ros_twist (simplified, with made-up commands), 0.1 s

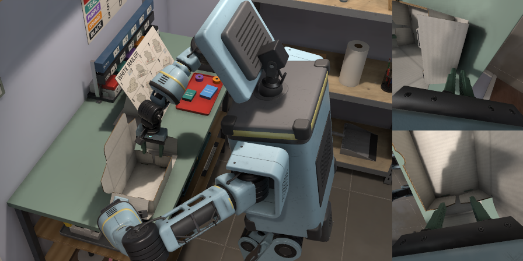R 478 -61 81, 2 0 -100, 99 11 2, 57. L 469 242 59, 29 -52 -80, -8 82 -56, 10. Base. Camera -147 1141 1447, 25 -69 -68, -94 -35 1

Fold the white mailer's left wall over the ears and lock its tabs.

right_twist: {linear: {x: 0.000, y: 0.000, z: 0.000}, angular: {x: 0.00, y: 0.00, z: 0.00}}
right_gripper: {position: 0.059}
left_twist: {linear: {x: -0.003, y: -0.060, z: 0.039}, angular: {x: 0.01, y: -0.33, z: 0.19}}
left_gripper: {position: 0.043}
cmd_vel: {linear: {x: 0.000, y: 0.000}, angular: {z: 0.00}}
